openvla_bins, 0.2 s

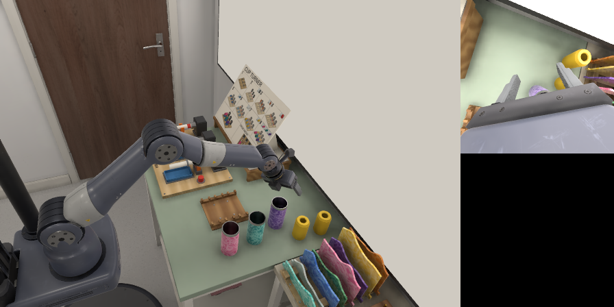R 211 131 1166, 46 53 71, 77 16 -62, 78. Base. Camera 977, 5 -76 -65

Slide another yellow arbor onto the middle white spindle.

161 144 113 152 151 152 182 128 128 128
